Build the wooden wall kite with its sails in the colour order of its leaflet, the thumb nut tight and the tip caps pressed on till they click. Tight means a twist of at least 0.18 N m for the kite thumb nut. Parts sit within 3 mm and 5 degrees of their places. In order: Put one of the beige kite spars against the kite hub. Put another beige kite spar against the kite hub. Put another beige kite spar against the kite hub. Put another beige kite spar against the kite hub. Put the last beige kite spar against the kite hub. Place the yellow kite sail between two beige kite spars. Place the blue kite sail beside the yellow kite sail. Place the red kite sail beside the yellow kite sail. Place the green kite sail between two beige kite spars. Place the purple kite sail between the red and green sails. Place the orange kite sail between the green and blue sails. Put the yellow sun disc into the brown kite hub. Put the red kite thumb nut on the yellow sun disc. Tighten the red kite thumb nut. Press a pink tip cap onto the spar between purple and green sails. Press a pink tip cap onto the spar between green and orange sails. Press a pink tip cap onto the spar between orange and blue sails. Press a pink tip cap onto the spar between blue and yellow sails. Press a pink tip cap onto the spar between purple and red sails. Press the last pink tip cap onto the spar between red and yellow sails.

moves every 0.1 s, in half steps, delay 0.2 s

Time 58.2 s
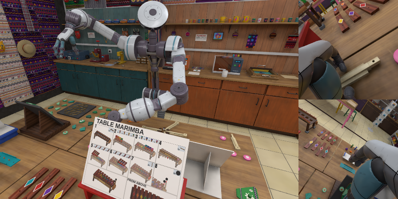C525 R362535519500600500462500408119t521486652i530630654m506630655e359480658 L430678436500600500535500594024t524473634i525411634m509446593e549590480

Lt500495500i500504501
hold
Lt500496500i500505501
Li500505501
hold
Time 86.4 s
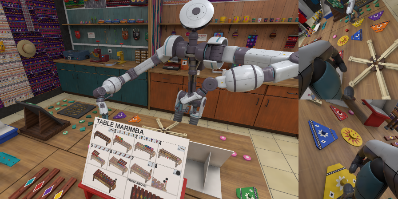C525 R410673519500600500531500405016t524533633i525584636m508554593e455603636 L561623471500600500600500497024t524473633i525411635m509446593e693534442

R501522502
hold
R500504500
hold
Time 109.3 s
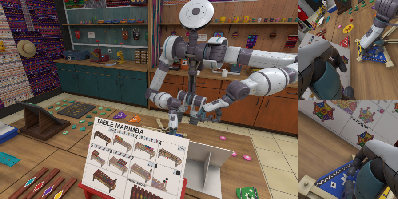C525 R546675475501600493471494404003t524541633i527572635m509556581e508647608 L589622446500600500600500497024t524473633i525411635m509446593e722541467

hold
Rt501504499i500496498
Rm500500499
R500502500t501505499i501495498m500500498
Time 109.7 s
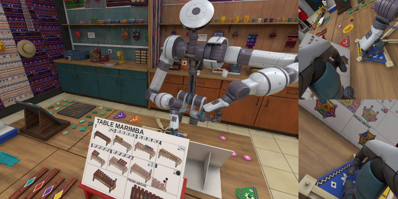C525 R546676475499600496471496404003t524541633i527572635m509556581e507646605 L589622446500600500600500497024t524473633i525411635m509446593e722541466

Rt501502499i501497499m500500499
Rt500499500i501500500m500500501
R500500500i500501500
Rt500499500
Rt500499500i499501500
R500498500t500498500i499501500
R500494500t500494500i499506500m500500501
R500490500t500491502i499510500m500499506
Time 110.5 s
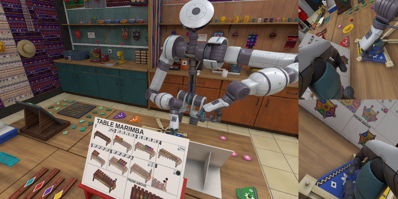C525 R546675475499600496471496404005t524539633i527574635m509556581e507646605 L589622446500600500600500497024t524473633i525411635m509446593e722541466

R497476499t500495500i499508500m500499508
R494454500502502499500m500499508
R469442503502512499500m500500506
R429448505502528499500
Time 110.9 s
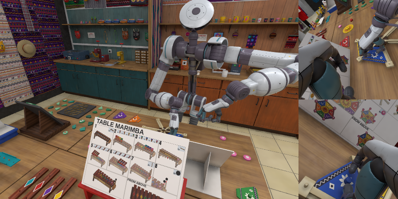C525 R545670475499600496471496404016t524532633i526583635m509554589e507646604 L589622446500600500600500497024t524473633i525411635m509446593e722541467

R397464505502540499500e489496498
R382484500504544499500e488494496
R378496484504544499500e490494485
R380500466503542501500m500500501e492492467
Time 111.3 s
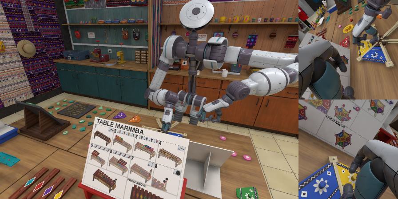C525 R527662476500600498448498415016t524533633i526583635m509554592e505645603 L589622446500600500600500497024t524473633i525411635m509446593e722541467

R385502451503538501500e492490450
R391500437503532501500e491484437
R394500429501530502500e492480428
R397500426501530502500e492476422
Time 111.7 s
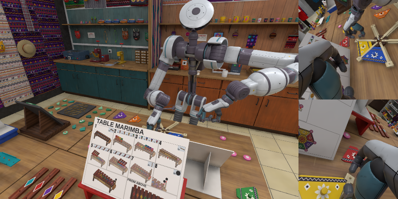C525 R503662467501600500427500432016t524533633i526583635m509554593e503643594 L589622446500600500600500497024t524473633i525411635m509446593e722541467

R402508428500528500500e491474424
R407510430498526501500
R426520447499520503500
R456532468499512503500
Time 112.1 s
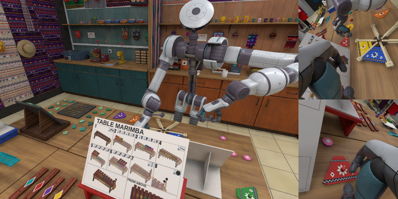C525 R482663452501600500415501448016t524533633i526583635m509554593e501637578 L589622446500600500600500497024t524473633i525411635m509446593e722541467

R482530486
hold
R500502500
hold
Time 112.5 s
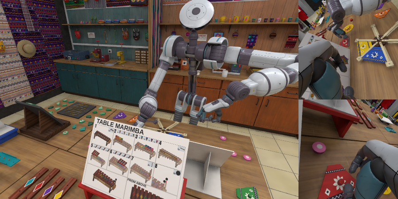C525 R476668447501600500412501452016t524533633i526583635m509554593e502636574 L589622446500600500600500497024t524473633i525411635m509446593e722541467

hold
hold
R498514494
R496526491
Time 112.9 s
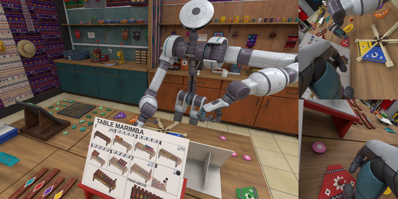C525 R476668447500600500412500452016t524533633i526583635m509554593e502636574 L589622446500600500600500497024t524473633i525411635m509446593e722541467

R499536492
R500538496
R500534500
R501522502
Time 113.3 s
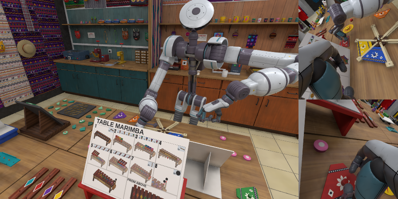C525 R475676446500600500412500452016t524533633i526583635m509554593e503637573 L589622446500600500600500497024t524473633i525411635m509446593e722541466

R501510502
hold
hold
Rt500501500i500499500
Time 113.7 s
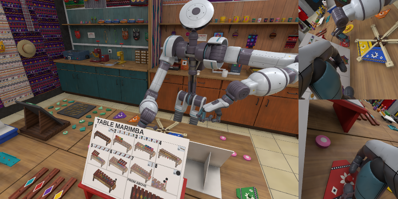C525 R475678446500600500412500452016t524533633i526583635m509554593e504637574 L589622446500600500600500497024t524473633i525411635m509446593e722541467

Rt500505500i500495500
hold
Ri500496500
Ri500496500
Rt500501500i500496500
Rt500502500i500496500
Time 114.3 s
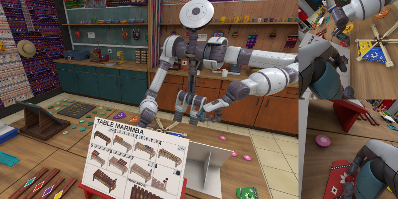C525 R475678446500600500412500452009t524537633i526578635m509554593e504637574 L589622446500600500600500497024t524473633i525411635m509446593e722541466

Rt500503500i500496500
Rt500504500i500496500
Rt500498500i500496500
Rt500500499i500499500
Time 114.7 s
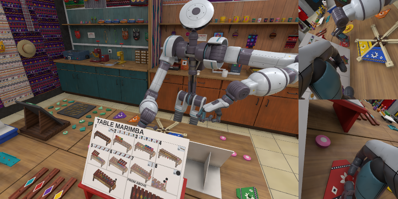C525 R475678446500600500412500452004t524540633i527573635m509554593e504637574 L589622446500600500600500497024t524473633i525411635m509446593e722541467

Rt501503498i501498498m500500498
Rt501507498i501496498m500499496
Rt501507498i501496498
R500494500t501507498i501494498m500500496
R500468500m500500496e488492496
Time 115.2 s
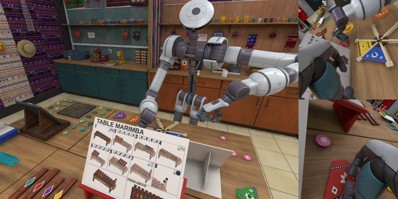C525 R475678446500600500412500452002t524541632i527572635m509554590e504637574 L589622446500600500600500497024t524473633i525411635m509446593e722541467

R501440504500494500500m500500496e477488500
R512424519500470500500m500500496
R523432538502446499500m500500496
R527454550500434500500
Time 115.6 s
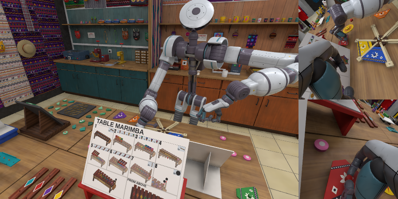C525 R476669447500600499414500449001t524541633i527572635m509554585e499636576 L589622446500600500600500497024t524473633i525411635m509446593e722541467

R530476551499428498500m500500496
R532496552501426497500e433480583
R532498550501426497500e430472576
R531500548499426498500m500502499e434466568
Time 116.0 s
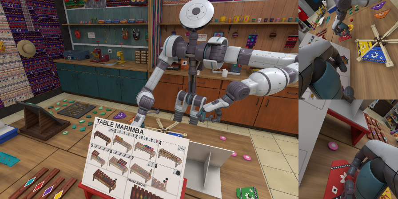C525 R482661457499600500448499415001t524541633i527572635m509554581e487633593 L589622446500600500600500497024t524473633i525411635m509446593e722541467

R532502550500426496500
R530498551500426496500
R530498551500426496500
R530500551500426496500
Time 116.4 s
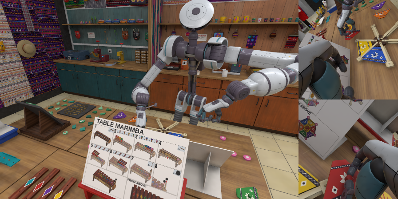C525 R489661467498600500498500400002t524541633i527572635m509556579e474626605 L589622446500600500600500497024t524473633i525411635m509446593e722541467

R532502550500426496500
R532504550500428496500
R532508550501428497500
R531518548503428497500
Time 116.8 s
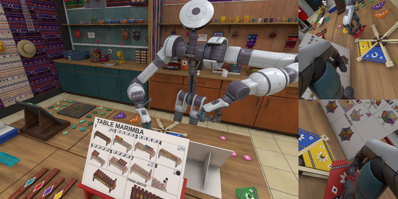C525 R496661478498600499549500413002t524541633i527572635m509556579e465618610 L589622446500600500600500497024t524473633i525411635m509446593e722541467

R529530543503434497500
R517544528503458497500
R507548512502480499500
R501534504502494499500
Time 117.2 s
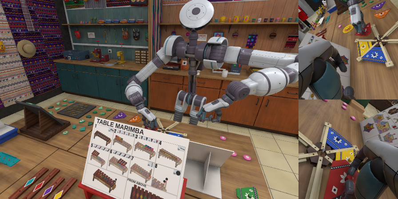C525 R502666487499600499584500445002t524541633i527572635m509556579e463616609 L589622446500600500600500497024t524473633i525411635m509446593e722541467

hold
hold
hold
R500504500498500505500
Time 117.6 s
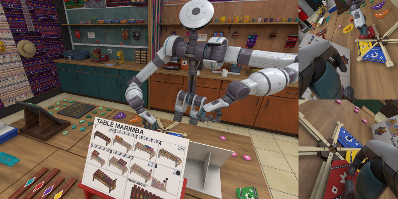C525 R502671488500600500586500449002t524541633i527572635m509556579e464617608 L589622446500600500600500497024t524473633i525411635m509446593e722541467

R499510498495500508500
R500514500497502508500
R500514500
R503510501
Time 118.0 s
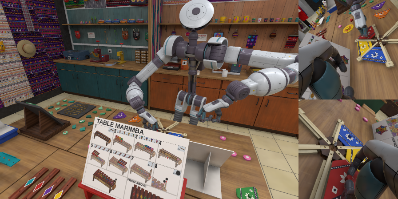C525 R502673488496600498586503449002t524541633i527572635m509556579e465617609 L589622446500600500600500497024t524473633i525411635m509446593e722541467

R507508502
R504506500500500496500
R500508500501500491500
R497508499502500489500
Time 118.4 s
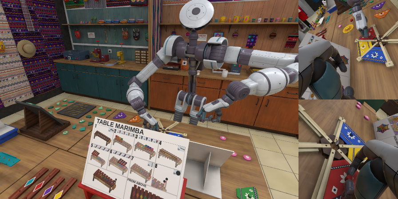C525 R503675488496600498586502448002t524541633i527572635m509556579e465618609 L589622446500600500600500497024t524473633i525411635m509446593e722541467

R497508499503500490500
hold
R499502498501500497500
R500502500
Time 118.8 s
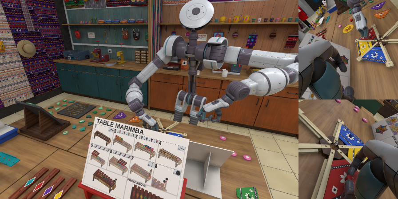C525 R503676488503600499586498448002t524541633i527572635m509556579e466619609 L589622446500600500600500497024t524473633i525411635m509446593e722541467

hold
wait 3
L499500498500502500500
L500500496499502498500
L500500496497502499500
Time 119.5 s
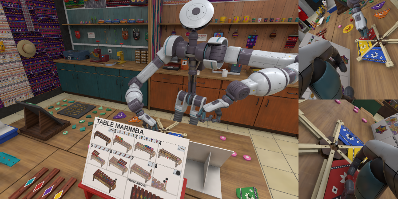C525 R503676488503600500586497448002t524541633i527572635m509556579e466619608 L589622446500600500600500497024t524473633i525411635m509446593e722541466

L500500494497502497500
L500498494497504497500
L499498492499504496500
L499500492499504496500e494492489
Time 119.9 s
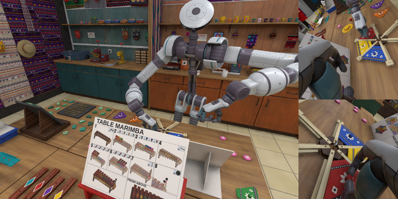C525 R503676488503600500586497448002t524541633i527572635m509556579e466619609 L589622445502600498600498495024t524473633i525411635m509446593e721540465

L499500492497506497500e493490488
L497498493497506497500e491492488
Rt501506498i501493496 L497500493496506495500e491496488
L496498489496506495500e489496487
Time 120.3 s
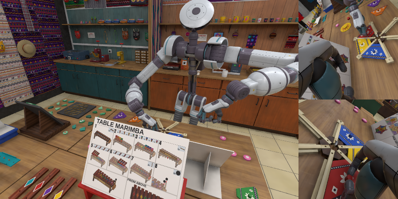C525 R503676488503600500586497448002t524541633i528571635m509556579e466618608 L589622443504600496600496491024t524473633i525411635m509446593e719539463

L496498489496508495500
L494498489497508497500
R500502500 L494500489497508497500
L494498489496508495500
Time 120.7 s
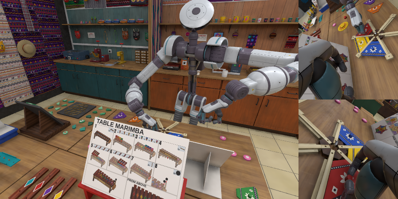C525 R503676488503600500586497448002t524541633i527571635m509556579e466618609 L588622441507600493599492486024t524473633i525411635m509446593e716538461

L492498490498510494500
L488500492498510494500
L488502490497510497500e482504486
L488500490497510497500e484510487
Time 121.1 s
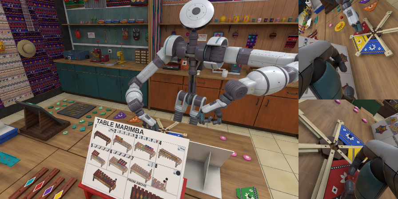C525 R503676488503600500586497448002t524541633i527571635m509556579e466618608 L587622439509599491597489480024t524473633i525411635m509446593e713538457

L488502492499510496500e482516487
L486500492499510496500e482516486
L485504493499512496500e481516484
L483514496500512496500e476526481
